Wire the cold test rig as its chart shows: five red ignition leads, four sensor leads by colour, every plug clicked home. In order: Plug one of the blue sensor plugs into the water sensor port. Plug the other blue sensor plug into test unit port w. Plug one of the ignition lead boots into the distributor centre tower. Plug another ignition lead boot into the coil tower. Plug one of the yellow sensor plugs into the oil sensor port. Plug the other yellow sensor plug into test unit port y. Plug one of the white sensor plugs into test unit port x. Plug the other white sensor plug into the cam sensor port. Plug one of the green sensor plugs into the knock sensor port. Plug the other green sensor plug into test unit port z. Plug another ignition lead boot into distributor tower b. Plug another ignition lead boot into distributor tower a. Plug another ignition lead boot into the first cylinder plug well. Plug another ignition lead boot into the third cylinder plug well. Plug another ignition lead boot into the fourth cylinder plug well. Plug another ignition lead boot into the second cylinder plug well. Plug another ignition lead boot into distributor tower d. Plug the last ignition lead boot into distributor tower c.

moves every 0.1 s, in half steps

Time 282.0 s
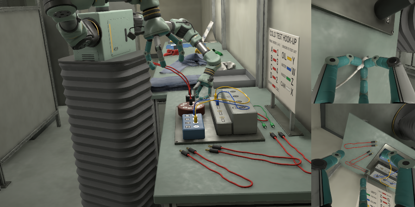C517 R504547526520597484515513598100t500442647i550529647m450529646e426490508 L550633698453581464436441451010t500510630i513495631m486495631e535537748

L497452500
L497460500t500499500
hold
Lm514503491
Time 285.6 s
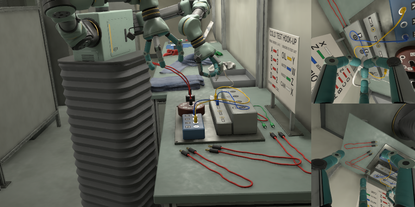C517 R503547525521597484515513598100t500442647i550529647m450529646e426490508 L560580592547588491412547495009t500510628i512493631m487497631e552504661

L504626427515512470500
L503638444515512473500i488506491
L501632464511508478500
L500614482
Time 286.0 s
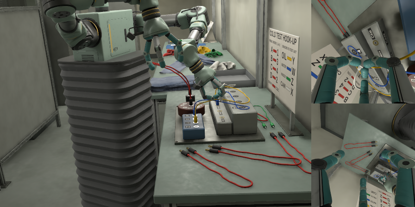C517 R503547525521597484515513598100t500442647i550529647m450529646e426490508 L561601581559580495420560505009t500510629i512493631m487497631e546521644

L501578496t500500501i488505491m513500492
L500544503
hold
hold
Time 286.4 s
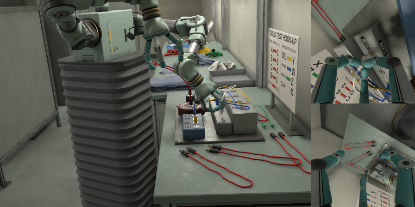C517 R503547525521597484515513598100t500442647i550529647m450529646e426490508 L561611580562578495422562506009t500510629i512493631m487497631e544530641

Lt500500502
Li487505490
Lt500495498i488507492m513503493
L500496503
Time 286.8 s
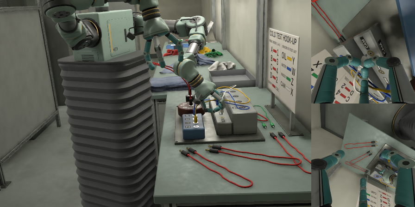C517 R503547525521597484515513598100t500442647i550529647m450529646e426490508 L561611580562578495422562506009t500510630i512493632m487497631e544530641

L499500507500500503500
L498508512501500508500
L497514516501500511500
L500516513t500496498i486508490m513503491
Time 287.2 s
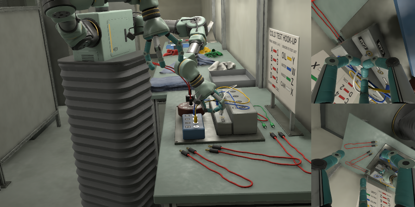C517 R503547525521597484515513598100t500442647i550529647m450529646e426490508 L561613581559581495420559506007t500508628i512493633m487497632e545531642

L504512511
L506510508t500496499
L505506507
L503504505
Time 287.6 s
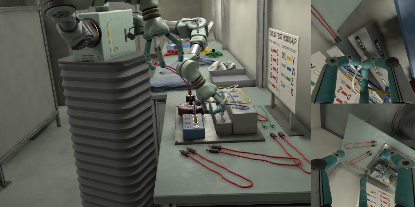C517 R503547525521597484515513598100t500442647i550529647m450529646e426490508 L561615582558582496419558506007t500507628i512492633m487498632e546532644

L500502503
L499502502
L499504502500500506500i486509489m514503491
L497504500501500514500
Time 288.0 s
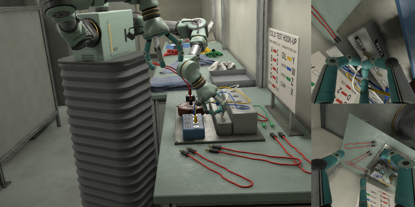C517 R503547525521597484515513598100t500442647i550529647m450529646e426490508 L562615582557582496419558506006t500506627i512492633m487498632e546533644

L496504499501500524500
L494502498501500530500
L494504498501500533500t500498500i486510489
L494502498503500534500t500498500i489508491m512500493
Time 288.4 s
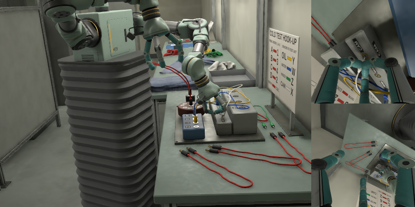C517 R503547525521597484515513598100t500442647i550529647m450529646e426490508 L561616581545589497411546507000t500505628i505495629m490500630e547533646

L496498499501500533500t500505505i504500504m501495503
L496496499503500531500
L496496499501500527500m500497502
Lt500502501m501498500
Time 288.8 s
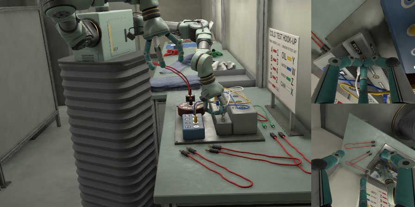C517 R503547525521597484515513598100t500442647i550529647m450529646e426490508 L560617581529596498405529507004t500510633i508495633m491496633e548534648

Lm500499500
hold
hold
hold
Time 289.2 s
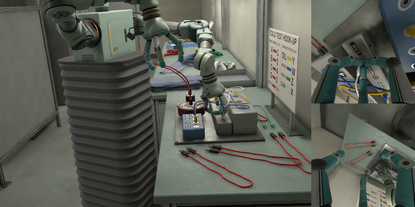C517 R503547525521597484515513598100t500442647i550529647m450529646e426490508 L560617581526597498404526507005t500511633i509495633m491495633e548535648

hold
L500498506
L501498508
hold
hold
